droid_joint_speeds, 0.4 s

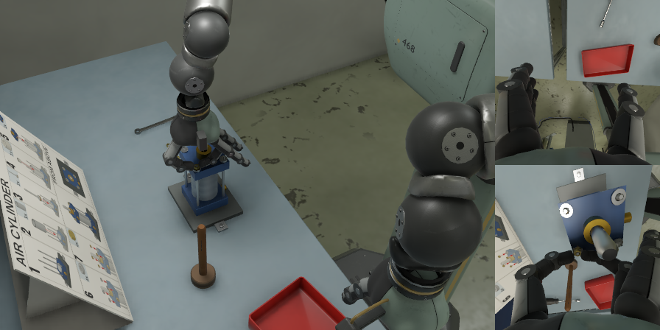R joints 115 23 -125 98 -62 20 -8, 549 -133 155, 0 1 -100, -99 15 1, 8, tips 0 -14 129, 23 97 134, 0 12 131, -23 96 135. L joints -33 139 32 90 -77 39 -148, 537 402 340, 0 0 -100, 0 -100 0, 126, tips 0 76 145, 23 -74 147, 0 -74 147, -23 -74 147. Torso joints 815. Base. Camera 866 606 996, -35 -60 -72, -88 47 4

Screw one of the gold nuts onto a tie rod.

[0.00, 0.00, 0.00, 0.00, 0.00, 0.00, 0.00, 0.97, 0.000, 0.009, 0.000, 0.000, 0.006, -0.006, 0.000, -0.008, 0.000, 0.000, 0.011, -0.009, 0.00, 0.00, 0.00, 0.00, 0.00, 0.00, 0.00, 0.00, 0.000, 0.000, 0.000, 0.000, 0.000, 0.000, 0.000, 0.000, 0.000, 0.000, 0.000, 0.000, 0.000, 0.000, 0.000, 0.000]
